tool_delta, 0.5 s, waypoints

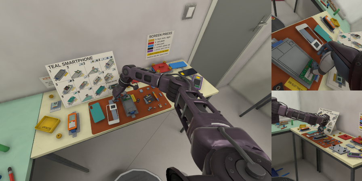R -89 557 414, 14 99 7, -90 15 -41, 16, tips 14 19 90, 14 59 92, 5 37 62, -8 34 56, -18 33 50. Base. Head -20 49. Camera 581, 0 75 66, 100 0 0

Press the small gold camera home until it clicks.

R497501504500503518501t501500501i500500500m500500500r500500500l500500500 B500500500
